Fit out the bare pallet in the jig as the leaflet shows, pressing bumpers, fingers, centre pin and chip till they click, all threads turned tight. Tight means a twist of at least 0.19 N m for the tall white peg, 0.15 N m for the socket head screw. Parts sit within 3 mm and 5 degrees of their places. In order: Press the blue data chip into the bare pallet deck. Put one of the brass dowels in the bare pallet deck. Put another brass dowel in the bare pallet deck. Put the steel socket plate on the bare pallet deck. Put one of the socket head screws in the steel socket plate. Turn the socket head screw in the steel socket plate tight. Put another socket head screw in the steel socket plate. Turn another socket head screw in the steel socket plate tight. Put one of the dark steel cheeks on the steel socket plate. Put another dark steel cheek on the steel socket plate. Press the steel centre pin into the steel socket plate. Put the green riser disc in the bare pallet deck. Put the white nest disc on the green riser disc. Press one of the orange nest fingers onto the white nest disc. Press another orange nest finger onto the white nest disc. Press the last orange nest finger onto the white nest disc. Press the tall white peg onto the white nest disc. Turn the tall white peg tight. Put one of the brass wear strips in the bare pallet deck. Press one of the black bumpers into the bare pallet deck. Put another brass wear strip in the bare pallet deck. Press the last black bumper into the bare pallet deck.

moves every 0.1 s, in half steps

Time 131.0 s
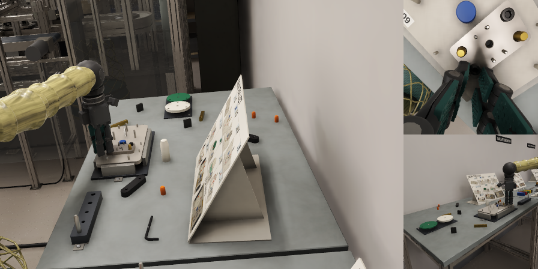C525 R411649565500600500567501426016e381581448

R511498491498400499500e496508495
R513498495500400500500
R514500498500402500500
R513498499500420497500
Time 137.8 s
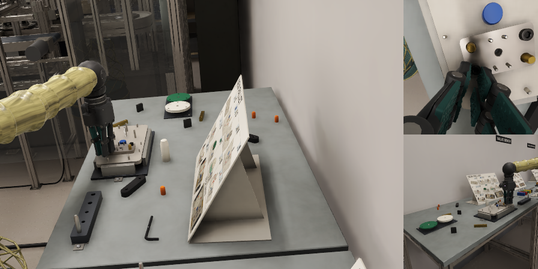C525 R412649564500600500584500445012e380582448

R488498514502600501500
R490498515502600501500
R494498515502600501500
R497498515502598501500e509498509
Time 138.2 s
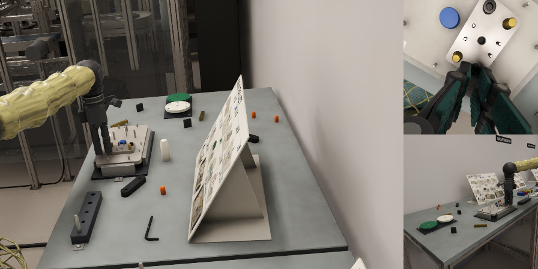C525 R410649567500600500524500403012e382580450

R498498513502580501500e507502505
R498498506501542498500
hold
hold
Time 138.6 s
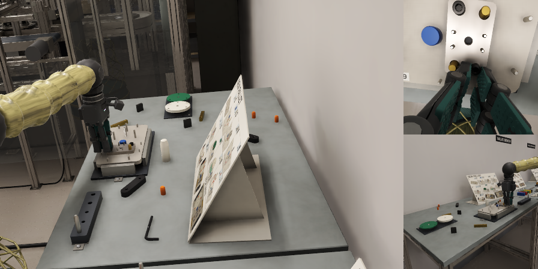C525 R410649569501600500487500401012e383580451

R500498490500458500510
R501498484500416500504
R503498482498402499500
R505500489498400499500
